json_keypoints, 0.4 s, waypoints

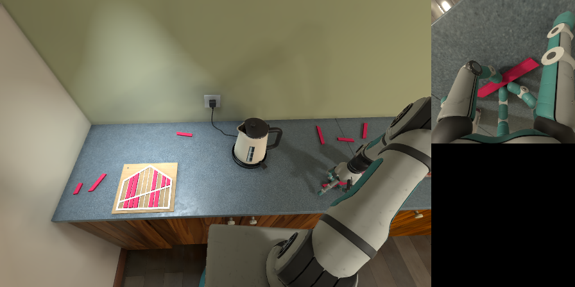R 462 -357 8, 0 2 -100, 97 24 0, 17, tips 0 -16 134, 108 -35 133, 9 13 134, -9 14 134, -112 -36 130. Base. Camera 15 189 905, 59 3 -81, 6 -100 0
{"arm": {"points": [462.1, -359.4, 128.2, 444.1, -361.6, 8.2, 479.8, -352.6, 8.3], "thumb": [0.0, -16.4, 133.8], "index": [108.4, -35.2, 133.2], "middle": [9.0, 13.5, 134.4], "ring": [-9.4, 13.7, 133.8], "little": [-111.7, -36.2, 130.3]}, "base": [0.0, 0.0, 0.000]}

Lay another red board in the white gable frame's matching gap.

{"arm": {"points": [461.6, -349.5, 148.2, 444.7, -351.3, 28.2, 478.1, -342.9, 28.3], "thumb": [0.0, -16.5, 132.8], "index": [110.3, -36.2, 131.8], "middle": [8.7, 11.9, 132.1], "ring": [-9.5, 13.3, 132.6], "little": [-110.7, -36.2, 131.3]}, "base": [-0.1, 0.2, 0.000]}
